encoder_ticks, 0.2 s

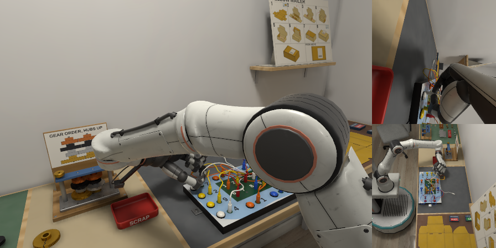R joints -23 29 83 -104 126 14, 583 -12 48, -52 -63 -57, 71 -70 12, 0, tips 23 54 153, 27 77 156, 9 62 97, -14 57 87, -30 57 78. Torso joints 296. Base. Camera 90 313 419, 84 -44 -31, -48 -88 -3
1786,2376,2993,859,3478,2204,0,23,54,153,27,77,156,9,62,97,-14,57,87,-30,57,78,296,0,0,2048

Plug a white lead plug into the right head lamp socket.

1785,2379,3002,866,3473,2216,1,25,62,150,28,68,152,9,62,93,-14,58,83,-30,58,76,296,0,0,2048
